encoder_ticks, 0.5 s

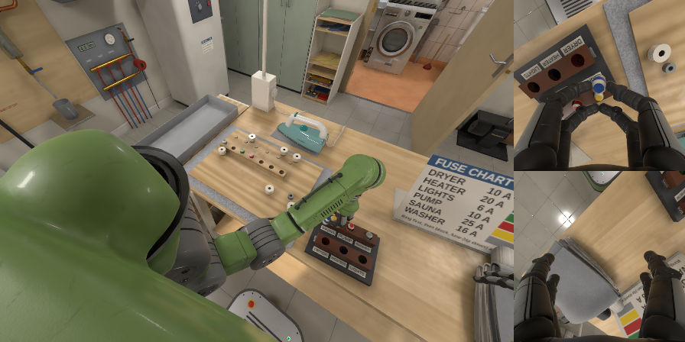R joints 29 -7 88 35 113 156 29, 468 -414 205, 0 1 -100, 58 81 1, 126, tips 18 -74 147, 18 74 147, -18 74 147, -18 -74 147. L joints -24 2 46 70 104 165 17, 486 17 122, 0 1 -100, 37 93 1, 17, tips 18 15 147, 18 -18 146, -18 -7 143, -18 7 143. Torso joints 814. Base. Head 37 53. Camera 93 43 767, 48 37 -80, 60 -80 0
2382,1970,3048,2445,3337,3826,2382,126,18,-74,147,18,74,147,-18,74,147,-18,-74,147,1773,2073,2573,2844,3235,3925,2239,17,18,15,147,18,-18,146,-18,-7,143,-18,7,143,814,0,0,2048,2470,2648

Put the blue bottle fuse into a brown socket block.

2381,1969,3049,2445,3336,3826,2383,126,18,-74,147,18,74,147,-18,74,147,-18,-74,147,1636,2184,2387,2905,3292,3871,2429,2,18,5,143,18,-5,142,-18,-3,142,-18,3,142,814,0,0,2048,2470,2648
